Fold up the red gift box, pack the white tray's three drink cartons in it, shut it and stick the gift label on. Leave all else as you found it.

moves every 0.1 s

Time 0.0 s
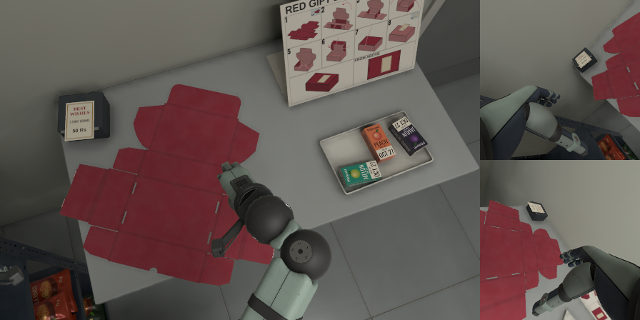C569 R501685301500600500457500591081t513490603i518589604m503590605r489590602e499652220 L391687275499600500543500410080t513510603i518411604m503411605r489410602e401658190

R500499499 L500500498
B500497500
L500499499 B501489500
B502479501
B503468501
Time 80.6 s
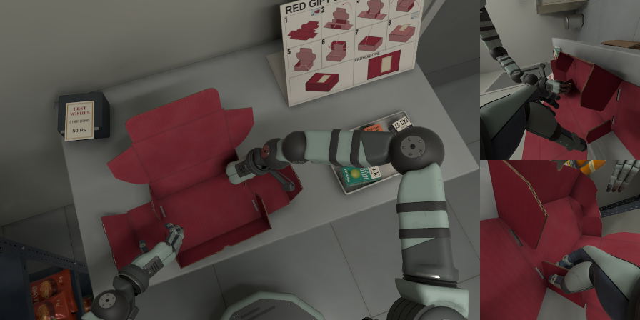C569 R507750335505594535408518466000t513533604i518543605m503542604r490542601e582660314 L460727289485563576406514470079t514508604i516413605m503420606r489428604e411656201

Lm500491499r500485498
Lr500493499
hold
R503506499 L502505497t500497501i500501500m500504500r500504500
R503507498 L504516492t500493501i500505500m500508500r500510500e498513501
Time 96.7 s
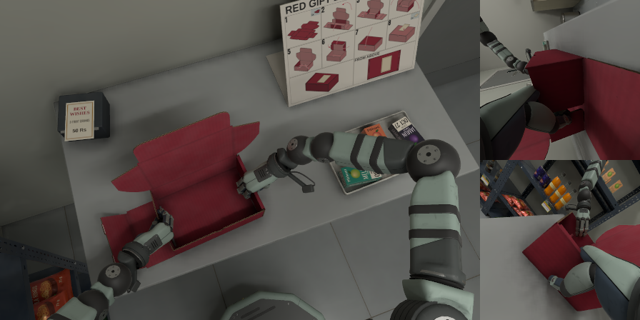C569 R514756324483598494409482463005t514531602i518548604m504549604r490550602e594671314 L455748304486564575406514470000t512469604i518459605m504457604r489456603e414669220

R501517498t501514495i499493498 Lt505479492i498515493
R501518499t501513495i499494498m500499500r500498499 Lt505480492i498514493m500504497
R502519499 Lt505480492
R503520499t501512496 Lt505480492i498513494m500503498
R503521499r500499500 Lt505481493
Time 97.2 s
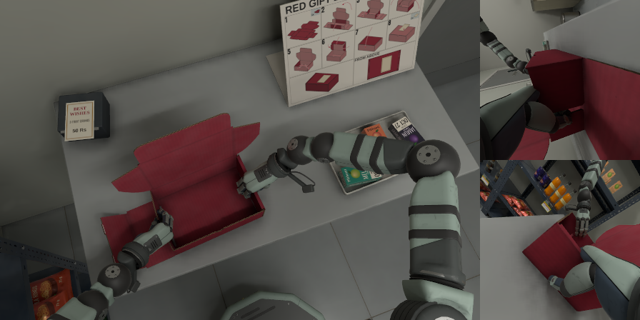C569 R514756324483598494409482463005t513531602i517548604m504550604r490550601e594671314 L454748303485564575406514470000t512469605i518460605m503457604r489456603e414669220

Rt501511496i500495498m500499499
hold
Li498512494r501504498
Rt501510497 Lt504483494i499511495
R503518499t500505499i500498499m500499500 L500502500t502492498i499505498m500501500r500502499
R502514499t500499500i500501500m500500501r500501500 Lt500501500i501500500m500499500r499500500
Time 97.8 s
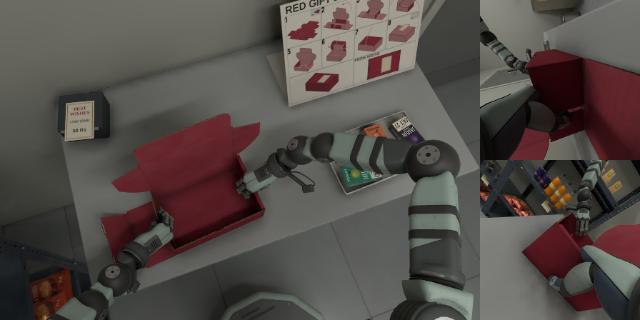C569 R514756324483598494409482462006t514531603i518548604m504550604r490550602e594671314 L454748303486565575406514470000t512470605i516459605m503457604r489456603e414669220

R502509499m500501500 L500500499i502500500r500499500
R501505499499500498500i500501500e499504501 L500499498t500501500
R501499499500500497500t500500499i500501500m500502500r500502500 L501493496i500499500m500499500r500499500
R500491499t500499500i500502500m500503500r500503500 L502486493t501501500i500498501m500498500r500498500
R499478498501500496500t500494500i500506500m500506500r500507500 L502477491t501505499i500493500m500494500r500494500
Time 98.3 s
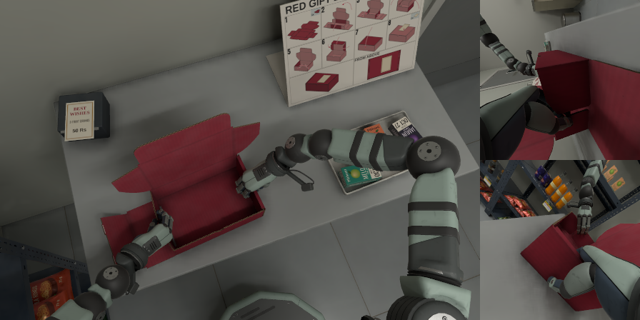C569 R514754324486599494409485463010t513529602i518551604m504552604r490552602e594670314 L455745302486565575406514470003t512472605i518458605m503455604r488454603e413667217

R499467497502500495500t500492502i500508501m500506501r500507500 L501471488t501507499i500487500m500490501r501491499
R497462496503501493500t499493501m500506501r500506500 L495472487497501497500t500509499i500483501m500488501r501490499
R493463495504502491500t499495501 L487477488492502493500t500509500i500486500m500487501r501489500
R481473494504504489500 L477484489487502489500t500510500i500488499m500487500r500490500
R468487492504506487500i500501500e459484503 L469490490482503486500t500511500i500490499m500488500r500489500
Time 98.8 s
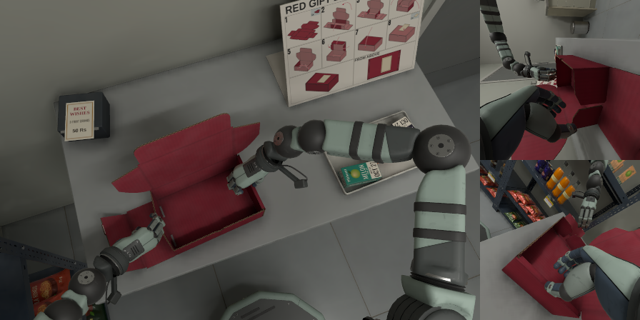C569 R510737323500600500406500465026t513520604i518559605m504559605r490560602e590655313 L450733296494573568407520470032t513484604i518439605m503438605r490439602e412657206

R465506491504507487500e451496504 L464495490479503484500t500511500i500489500m500489500r500488500
R470524491504507488500e451507503 L462496490478503483500t500507500m500494500
R480537493503505491500 L463496490478504483500t500503500
R490542496502503495500 L464496489478504483500r500499500
R498536498501502498500 L469500490480504485500
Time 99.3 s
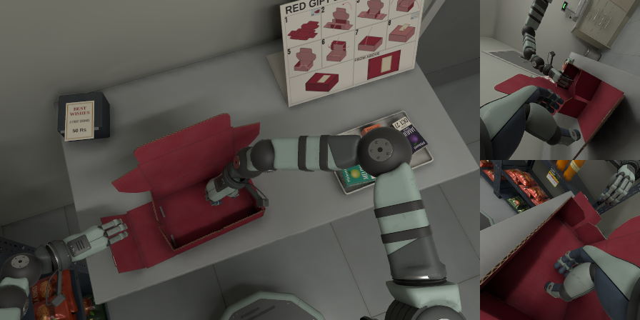C569 R497752319520598505405521476027t512520604i518559605m504559605r490560602e568659313 L429731288527591532415538463052t513493604i518428605m503429605r489428602e412658207

R501526499 L474505491483503487500
R502517499500500500500 L483513493489502491500
R502512499 L492522495494501495500
R505512499i499503501 L501525499
R506511500i500505502m499503502 L506524503499500500500
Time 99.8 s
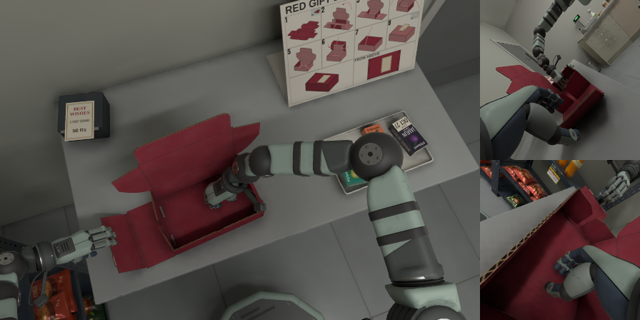C569 R496757318519598506405519476023t512520604i518554603m504556604r490560602e565664313 L423739285539590518419543460052t513493604i518428605m503429605r489428602e412671214

Ri500507502m499504502 L512519506
Ri500509503m499506503 L515514507
Ri500510503 L512508505
Ri500511503m500507503
Ri500512503m500507503
